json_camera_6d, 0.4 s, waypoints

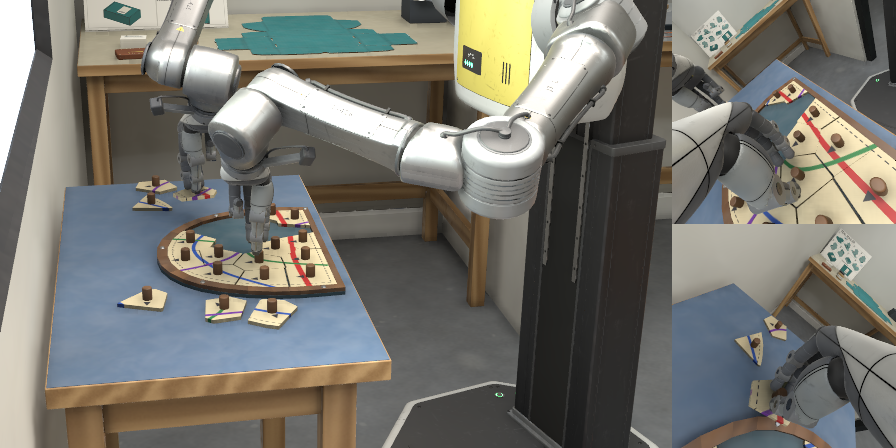R -232 -69 1842, -1 93 36, -28 -35 89, 6, tips 17 39 134, 26 61 136, 6 62 135, -11 45 64. L -117 21 1666, -1 93 36, 8 36 -93, 29, tips 15 -28 134, 26 -73 136, 7 -73 135, -11 -44 69. Base. Camera 679, 1 -93 -36
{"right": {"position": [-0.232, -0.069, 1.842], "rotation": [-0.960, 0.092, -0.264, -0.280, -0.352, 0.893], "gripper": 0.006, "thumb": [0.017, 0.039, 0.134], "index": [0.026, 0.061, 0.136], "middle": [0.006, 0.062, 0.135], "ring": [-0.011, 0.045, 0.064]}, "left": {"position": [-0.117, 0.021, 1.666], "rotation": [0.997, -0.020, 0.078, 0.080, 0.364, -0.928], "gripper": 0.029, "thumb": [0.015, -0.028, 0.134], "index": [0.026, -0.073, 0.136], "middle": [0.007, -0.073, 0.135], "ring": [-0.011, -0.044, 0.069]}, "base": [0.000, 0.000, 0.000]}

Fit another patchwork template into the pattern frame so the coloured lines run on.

{"right": {"position": [-0.198, -0.064, 1.829], "rotation": [-0.642, 0.273, -0.716, -0.766, -0.242, 0.595], "gripper": 0.000, "thumb": [0.017, 0.044, 0.132], "index": [0.026, 0.058, 0.135], "middle": [0.006, 0.059, 0.134], "ring": [-0.011, 0.045, 0.064]}, "left": {"position": [-0.132, 0.026, 1.605], "rotation": [0.932, -0.127, 0.340, 0.363, 0.343, -0.866], "gripper": 0.030, "thumb": [0.014, -0.028, 0.134], "index": [0.026, -0.074, 0.136], "middle": [0.007, -0.073, 0.135], "ring": [-0.011, -0.044, 0.070]}, "base": [0.000, 0.000, 0.000]}
